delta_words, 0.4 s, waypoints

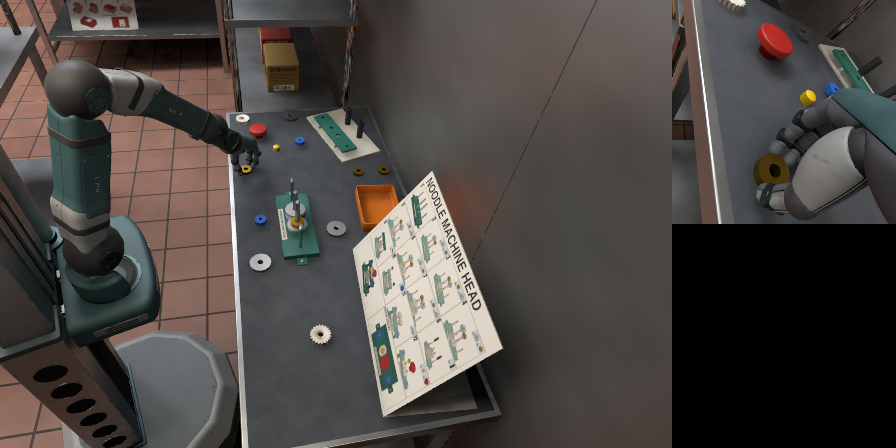R -206 864 1006, 0 100 0, 55 0 83, 27, tips 15 25 124, 24 68 126, 6 67 125. Base. Camera 883, 5 73 68, 100 -7 0

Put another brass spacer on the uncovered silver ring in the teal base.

R right 20 up 64 near 25 cw 3 close 15t501512497i499493498m500495498
